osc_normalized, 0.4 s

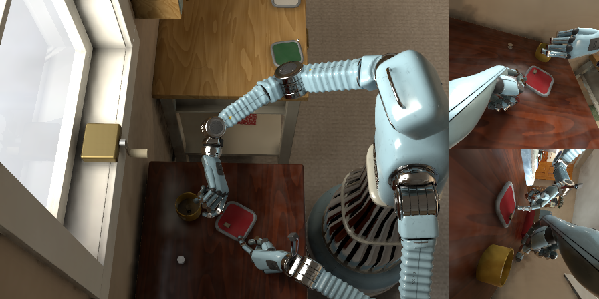R 630 121 837, 70 45 -56, -55 83 -3, 12, tips 18 64 127, 17 113 127, 6 70 81, -9 63 71, -21 60 62. L 436 209 809, -21 -79 -58, -89 -9 46, 0, tips 34 -119 85, 32 -167 127, 6 -63 69, -9 -58 63, -21 -58 57. Camera 496 673 2424, 4 -43 -90, -100 -4 -3

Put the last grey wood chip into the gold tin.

[-0.276, 0.107, -0.065, 0.073, -0.072, 0.418, 0.81, 0.000, 0.000, 0.000, 0.000, 0.000, 0.000, 0.000, 0.000, 0.000, 0.000, 0.000, 0.000, 0.000, 0.000, 0.000, 0.000, 0.000, 0.000, 0.000, 0.000, 0.000, 1.00, 0.000, 0.000, 0.000, 0.000, 0.000, 0.000, 0.000, 0.000, 0.000, 0.000, 0.000, 0.000, 0.000, 0.000, 0.000]
